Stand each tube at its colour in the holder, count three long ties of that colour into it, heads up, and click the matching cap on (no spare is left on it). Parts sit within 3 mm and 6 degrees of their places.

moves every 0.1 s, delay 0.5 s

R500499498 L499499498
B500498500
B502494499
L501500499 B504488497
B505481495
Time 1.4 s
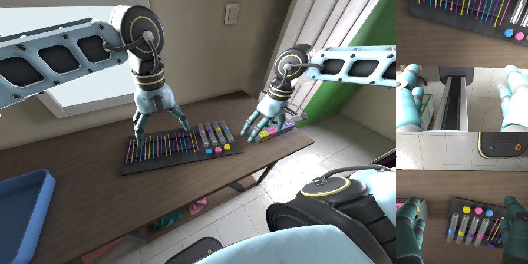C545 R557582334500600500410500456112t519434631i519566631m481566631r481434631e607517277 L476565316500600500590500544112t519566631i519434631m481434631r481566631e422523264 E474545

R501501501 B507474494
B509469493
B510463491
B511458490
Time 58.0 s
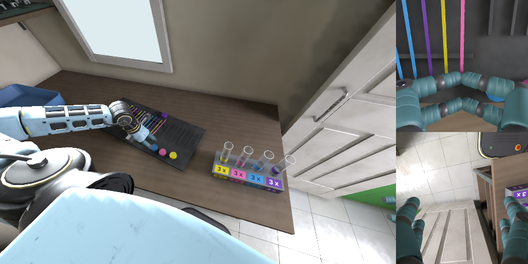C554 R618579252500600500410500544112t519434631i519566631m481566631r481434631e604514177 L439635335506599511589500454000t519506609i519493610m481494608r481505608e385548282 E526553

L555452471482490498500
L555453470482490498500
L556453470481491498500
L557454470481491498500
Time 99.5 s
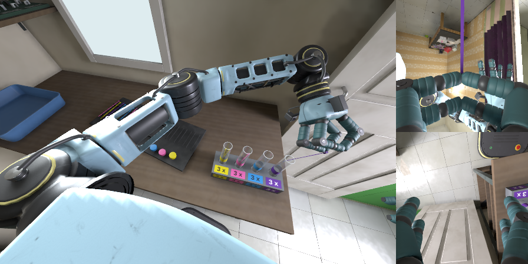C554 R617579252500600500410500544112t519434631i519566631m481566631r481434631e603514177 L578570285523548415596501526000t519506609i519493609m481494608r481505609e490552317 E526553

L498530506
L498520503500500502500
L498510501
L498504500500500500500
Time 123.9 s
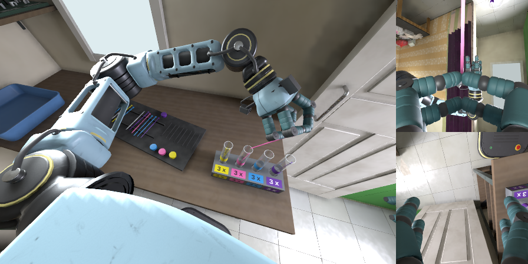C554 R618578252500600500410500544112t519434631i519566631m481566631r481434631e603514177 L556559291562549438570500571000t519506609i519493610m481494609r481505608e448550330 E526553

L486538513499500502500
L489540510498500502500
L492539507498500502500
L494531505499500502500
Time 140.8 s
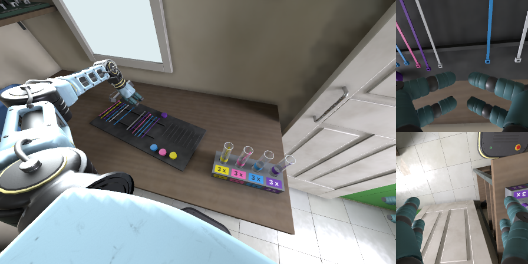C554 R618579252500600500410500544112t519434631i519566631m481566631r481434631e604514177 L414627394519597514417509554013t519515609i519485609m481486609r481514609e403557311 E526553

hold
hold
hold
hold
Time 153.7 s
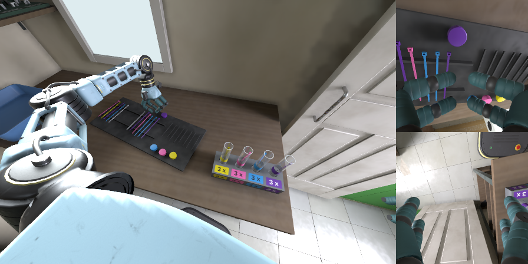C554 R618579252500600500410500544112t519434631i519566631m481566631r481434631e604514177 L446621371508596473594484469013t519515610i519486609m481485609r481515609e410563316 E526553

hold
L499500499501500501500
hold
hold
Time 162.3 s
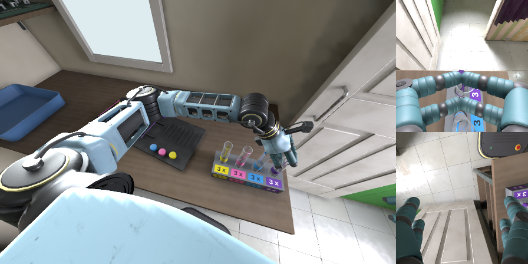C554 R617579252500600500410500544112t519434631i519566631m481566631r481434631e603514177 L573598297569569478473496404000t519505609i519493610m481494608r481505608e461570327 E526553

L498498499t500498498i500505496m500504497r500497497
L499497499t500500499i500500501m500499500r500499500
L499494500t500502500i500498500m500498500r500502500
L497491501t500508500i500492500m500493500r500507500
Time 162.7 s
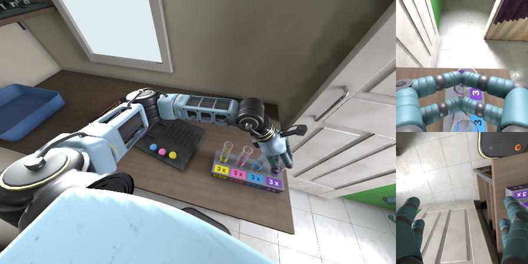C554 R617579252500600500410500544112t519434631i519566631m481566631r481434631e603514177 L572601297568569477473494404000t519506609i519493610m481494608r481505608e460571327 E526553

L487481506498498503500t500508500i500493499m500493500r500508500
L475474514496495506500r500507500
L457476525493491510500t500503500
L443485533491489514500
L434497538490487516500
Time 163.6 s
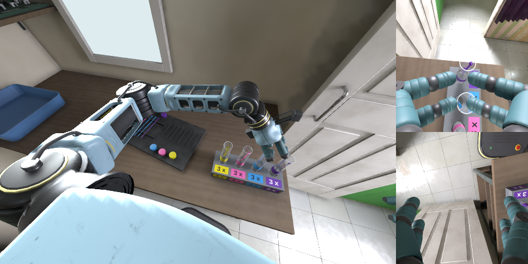C554 R617579252500600500410500544112t519434631i519566631m481566631r481434631e603514177 L563592303565573478480488403013t519514609i519486609m481486609r481514609e455567328 E526553

L431515539492485517500
L431516539493484517500e460490485
L431517539493484517500e463490484
L431518539494484517500e467489484
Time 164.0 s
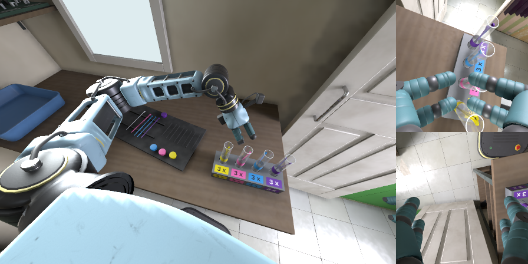C554 R618578252500600500410500544112t519434631i519566631m481566631r481434631e604514177 L540594316554581478501474403013t519515609i519485609m481486609r481514609e437564328 E526553

L431518539495483516500e472494484
L431518539496483516500e476495485
L431518539497483516500e479495486
L431519538497483516500
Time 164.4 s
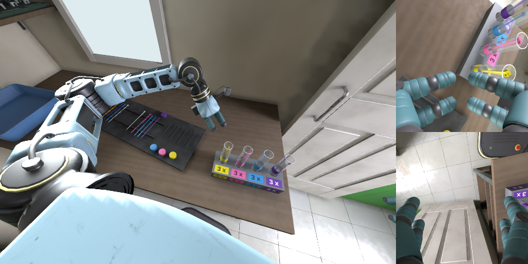C554 R618579252500600500410500544112t519434631i519566631m481566631r481434631e604514177 L516599330542589480524468408013t519515609i519485609m481486609r481514609e421562323 E526553

L431519538498483516500
L432520538498483516500
L432520538499483516500
L432521537500482516500
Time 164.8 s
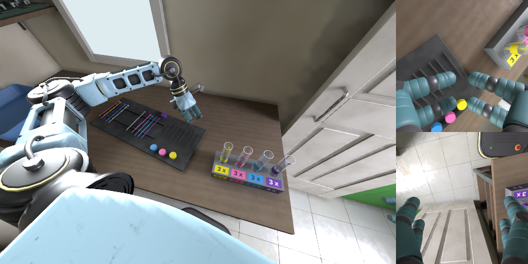C554 R618579252500600500410500544112t519434631i519566631m481566631r481434631e604514177 L493606343529594481547468417013t519515609i519485609m481486609r481514609e411559317 E526553

L432522537501482515500
L432524536502483515500
L434526535502484515500
L442527529503486513500
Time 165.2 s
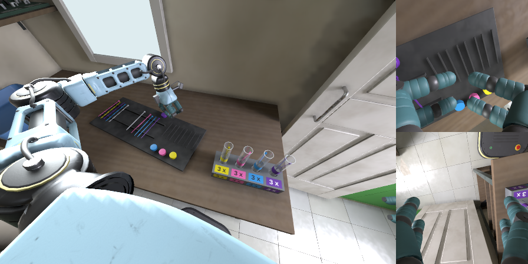C554 R618579252500600500410500544112t519434631i519566631m481566631r481434631e604514177 L470612357516597482567476430013t519515609i519485609m481486609r481514609e406558314 E526553

L453527523503488511500
L469521514
L483515507502496505500
hold
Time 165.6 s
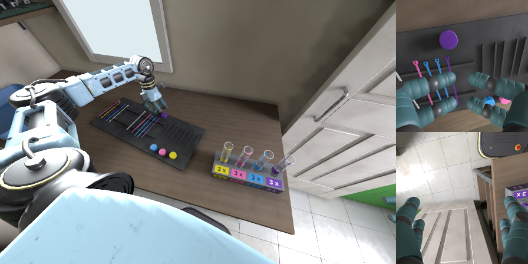C554 R618579252500600500410500544112t519434631i519566631m481566631r481434631e604514177 L447620370503599484583488445013t519515609i519485609m481486609r481514609e405558313 E526553

L497503500
hold
hold
hold
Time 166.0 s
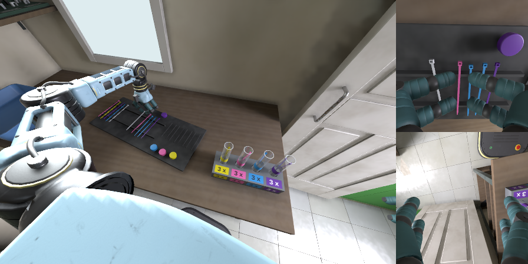C554 R618579252500600500410500544112t519434631i519566631m481566631r481434631e604514177 L432629377495599485590498456013t519515609i519485609m481486609r481514609e407561314 E526553

hold
hold
L501499498
L502499498
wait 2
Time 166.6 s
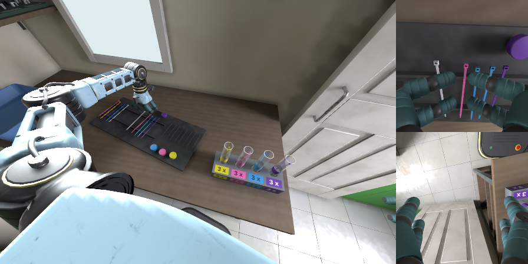C554 R618579252500600500410500544112t519434631i519566631m481566631r481434631e604514177 L431630378493599486590500457013t519515609i519485609m481486609r481514609e408561315 E526553

hold
L501502498500503499500
L502504497500506499500
L501506497499506499500
L500508497
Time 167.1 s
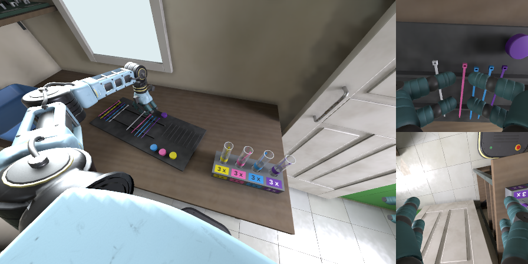C554 R618579252500600500410500544112t519434631i519566631m481566631r481434631e604514177 L431630377493599486590501457013t519515609i519485609m481486609r481514609e408561315 E526553

L499512497500501500500
L499515497
L499513498
L499508498
hold
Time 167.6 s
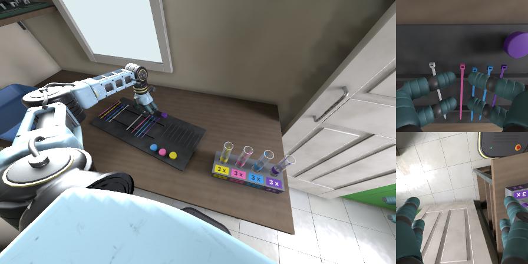C554 R618579252500600500410500544112t519434631i519566631m481566631r481434631e604514177 L431631377493599486588500453013t519515609i519485609m481486609r481514609e408562314 E526553

L500501499t500495500i500505500m500505500r500495500
hold
L501500500t500495500i500505500
Lt500495500i500505500m500505500r500495500
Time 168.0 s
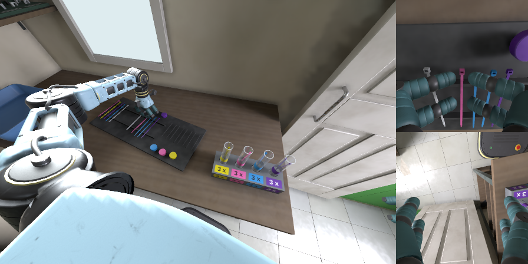C554 R618579252500600500410500544112t519434631i519566631m481566631r481434631e604514177 L431636376493599486588500452013t519515609i519485609m481486609r481514609e408563314 E526553

Lt500495500i500505500m500505500r500495500
Lt500495500i500505500
Lt500499499i500502499m500501499r500499499
Lt500497497i500505496m500504497r500496497
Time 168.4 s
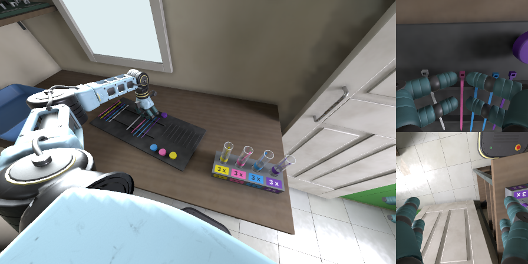C554 R618579252500600500410500544112t519434631i519566631m481566631r481434631e604514177 L431637376493599486588500452007t519511609i519488609m481488609r481512609e408563315 E526553

Lt500495496i500508494m500507495r500493495
L500495499t500494496i500509494m500508495r500492495
L501489499
L506475496500502499500i500509493
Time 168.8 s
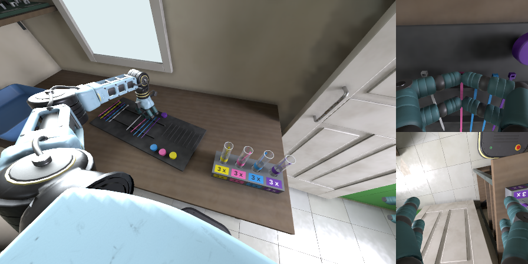C554 R618579252500600500410500544112t519434631i519566631m481566631r481434631e604514177 L431637376493599486588500452000t519506609i519493610m481493609r481507609e408563315 E526553

L513462491499504496500
L529454482498508492500e489484493
L542452474498511489500
L553454468498514486500
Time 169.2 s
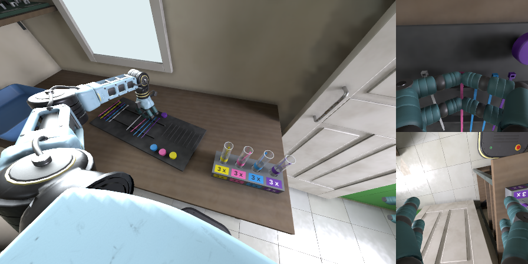C554 R618579252500600500410500544112t519434631i519566631m481566631r481434631e604514177 L431637376493599486588500452000t519506609i519493610m481494608r481506608e408563315 E526553

L558456465498515484500
L560457464498516483500
L560459463498516483500
L560460462499516483500
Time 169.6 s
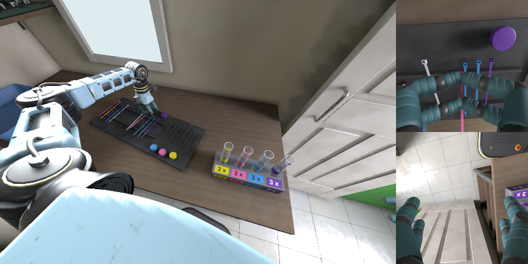C554 R618579252500600500410500544112t519434631i519566631m481566631r481434631e604514177 L434628375495599486586497450000t519506609i519493610m481494608r481506608e405560313 E526553

L561461462500516482500
L561461462501516482500
L561462462502516481500
L562463462503516481500e511497510
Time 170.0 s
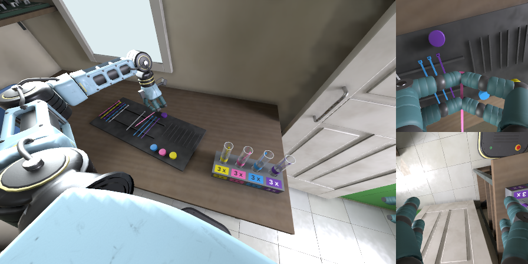C554 R618579252500600500410500544112t519434631i519566631m481566631r481434631e604514177 L455611363510598485574482435000t519506609i519493610m481494608r481506608e402556311 E526553

L562463462503515481500e514497512
L563463461504515481500e519497515
L562464461505515480500
L562465461506515480500
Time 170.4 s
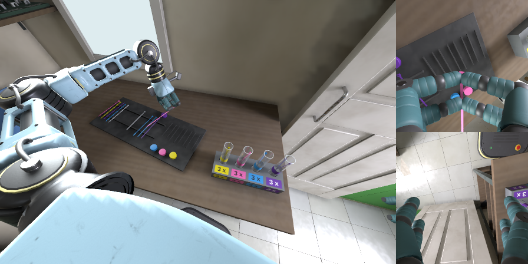C554 R618579252500600500410500544112t519434631i519566631m481566631r481434631e604514177 L476598351526595482555470422000t519506609i519493610m481494608r481506608e403555312 E526553

L562466461507515479500
L563466460508514479500
L563467460509514479500
L564469459510513478500e539500517
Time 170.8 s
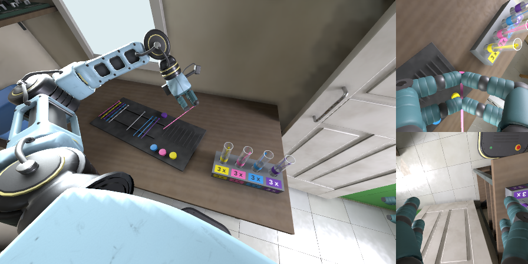C554 R618579252500600500410500544112t519434631i519566631m481566631r481434631e604514177 L498585338542589480533465412000t519506609i519493610m481494608r481506608e408554316 E526553

L564471458511513477500e541499515
L564475457512513477500
L562480458513512477500
L551496463513510478500
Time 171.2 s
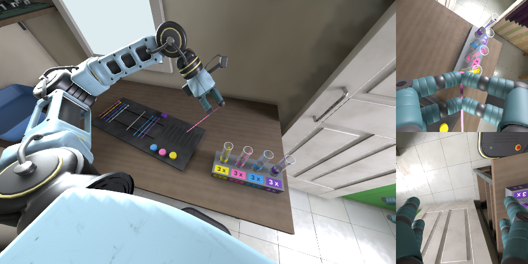C554 R618579252500600500410500544112t519434631i519566631m481566631r481434631e604514177 L519573325557579479509468406000t519506609i519493610m481494608r481506608e417555322 E526553

L536509470511508481500
L518515481507505487500
L506513490
L500508496501501497500t500495497i500510491
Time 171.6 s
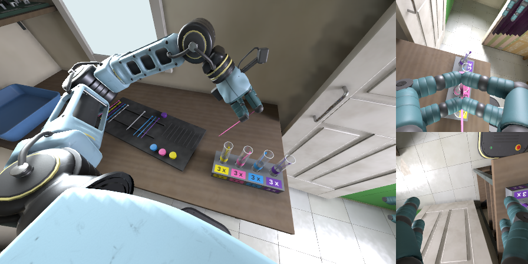C554 R618579252500600500410500544112t519434631i519566631m481566631r481434631e604514177 L542563312571567478488481403000t519506609i519493610m481494608r481506608e431554328 E526553

hold
hold
hold
hold
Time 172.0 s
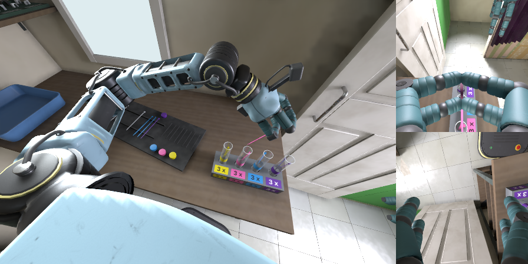C554 R618579252500600500410500544112t519434631i519566631m481566631r481434631e603514177 L557564301582554478476498403000t519506609i519493610m481494608r481506608e440558329 E526553

hold
hold
L498499500
L497500500
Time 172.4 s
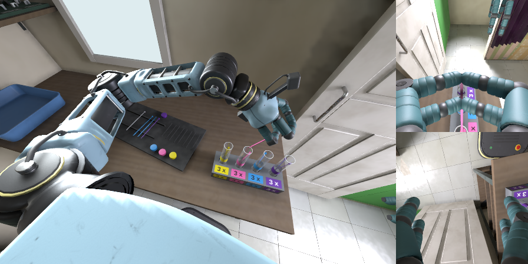C554 R618579252500600500410500544112t519434631i519566631m481566631r481434631e604514177 L557566300583552478475500403000t519506609i519493610m481494608r481506608e440560329 E526553

hold
L498500500
hold
hold
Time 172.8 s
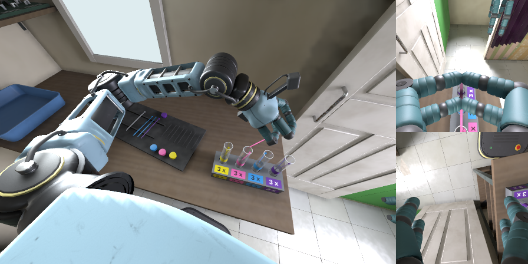C554 R618579252500600500410500544112t519434631i519566631m481566631r481434631e604514177 L557566300583552478475500403000t519506610i519493610m481494608r481506608e440560329 E526553

L502500498
L505501498
L506502497
L505503498501500499500
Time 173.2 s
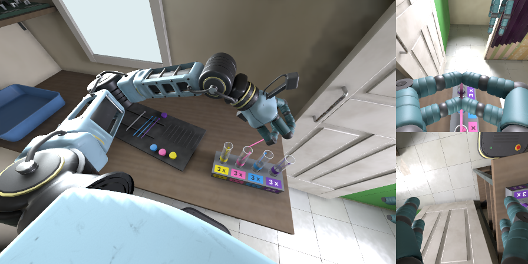C554 R618579252500600500410500544112t519434631i519566631m481566631r481434631e604514177 L557566301583552478475500403000t519506610i519493609m481494608r481506608e440560329 E526553

L502504498
L497508500i500509493
L491517502
L485526503
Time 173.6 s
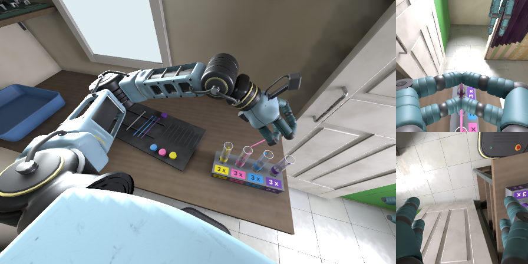C554 R618579252500600500410500544112t519434631i519566631m481566631r481434631e604514177 L558566300583552478475500403000t519506610i519493609m481494608r481506608e441560329 E526553

L478529505500500502500
L472527506501500505500
L469527507502500511500
L469528507502500515500
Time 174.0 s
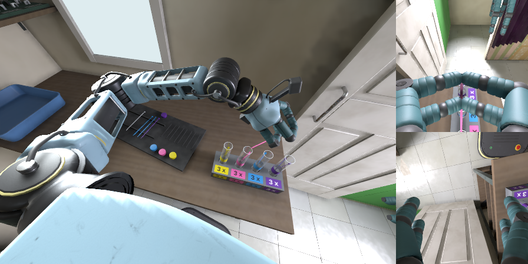C554 R618579252500600500410500544112t519434631i519566631m481566631r481434631e603514177 L559569300583551478475501403000t519506610i519493609m481494608r481506608e442561329 E526553

L474532506502500516500
L479536505501501514500
L484539504500501510500e492504497
L487539502498500506500
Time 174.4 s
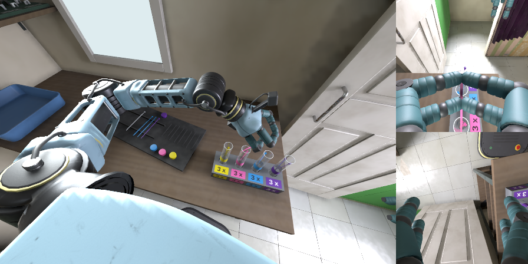C554 R618579252500600500410500544112t519434631i519566631m481566631r481434631e604514177 L551578302582554479475500403000t519506610i519493609m481494608r481506608e434565327 E526553

L491531501
L494522500499500501500
L497511500
hold
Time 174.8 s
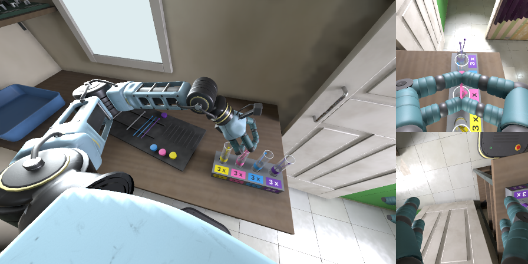C554 R618579252500600500410500544112t519434631i519566631m481566631r481434631e604514177 L543590304571567480475498403000t519506610i519493609m481494608r481506608e429564326 E526553

hold
L499500499
hold
Lt500496496i500507495m500505496r500495496
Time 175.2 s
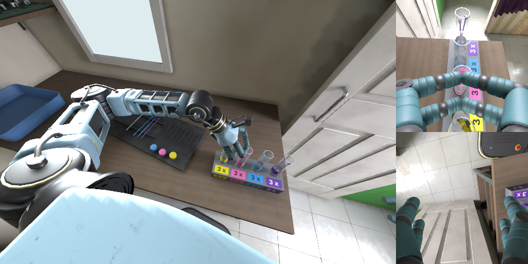C554 R618579252500600500410500544112t519434631i519566631m481566631r481434631e604514177 L540600305569569478475495403000t519506610i519493609m481494608r481506608e426567324 E526553

L499499499t500498499i500502499m500502499r500498499
L499498499t500501500i500499500m500499500r500501500
L499495500t500504500i500497500m500497500r500503500
L497490501499499500500t500509500i500492500m500492500r500508500
L488481507497497504500
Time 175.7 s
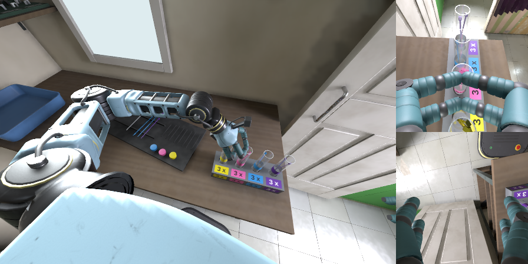C554 R618579252500600500410500544112t519434631i519566631m481566631r481434631e604514177 L540601305569569478474495403000t519506610i519493609m481494608r481506608e426567324 E526553

L476475516494494508500
L458482528491489514500i500498499
L445495537488485518500
L436509542487482520500
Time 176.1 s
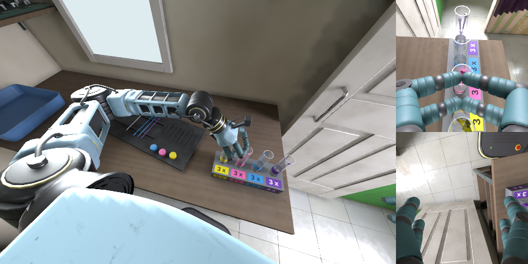C554 R618579252500600500410500544112t519434631i519566631m481566631r481434631e604514177 L540600305569569478474495403001t519508609i519491610m481492609r481508609e426567324 E526553

L434517544487481521500
L434522544488480522500
L434524543489480522500
L434526543491480522500
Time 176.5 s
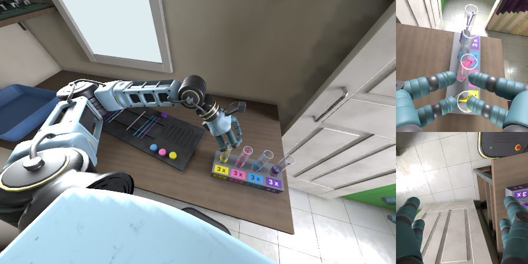C554 R618579252500600500410500544112t519434631i519566631m481566631r481434631e603514177 L531594311563575479484486402013t519515609i519485609m481486609r481514609e421563323 E526553

L434527543492479521500
L434527543494479521500
L434527542495478521500e493495494
L434527542496478521500
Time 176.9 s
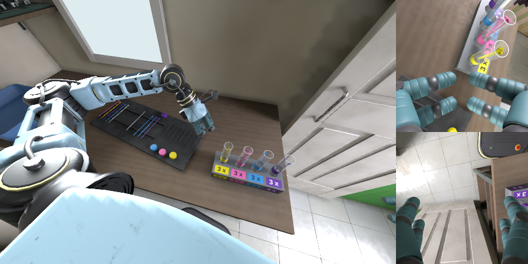C554 R618579252500600500410500544112t519434631i519566631m481566631r481434631e604514177 L511599325551584479508472404013t519515609i519486609m481486609r481514609e410559317 E526553

L434527542497478520500
L434527542498478520500
L434527543499478520500
L434527542500478520500
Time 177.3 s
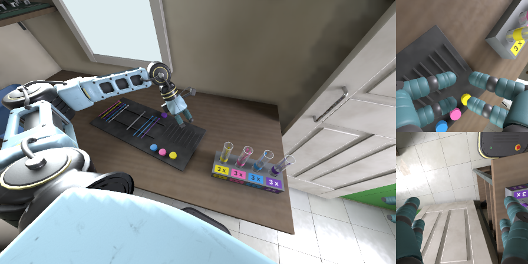C554 R618579252500600500410500544112t519434631i519566631m481566631r481434631e604514177 L489608339535592480537467413013t519515609i519486609m481486609r481514609e403558312 E526553

L436526541501478519500
L442524536502480517500
L452521530503484515500
L466516520503489511500
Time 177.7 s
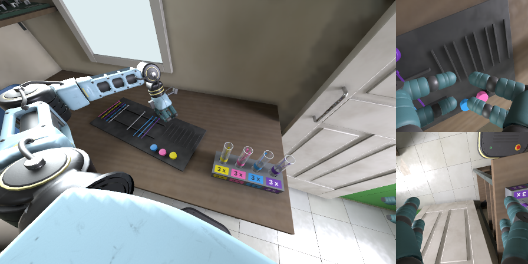C554 R618579252500600500410500544112t519434631i519566631m481566631r481434631e604514177 L466617354518597482565475428013t519515609i519486609m481486609r481514609e402557310 E526553

L480510511502494507500
L491505504
L497502501501499502500
hold
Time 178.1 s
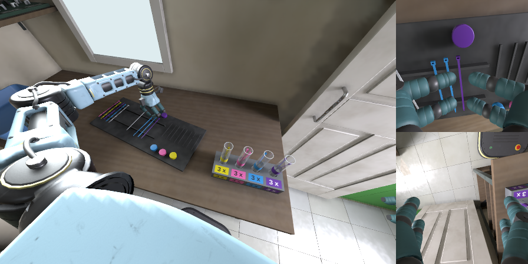C554 R618579252500600500410500544112t519434631i519566631m481566631r481434631e604514177 L442627370500599484586492450013t519515609i519486609m481486609r481514609e405559312 E526553

hold
hold
hold
hold
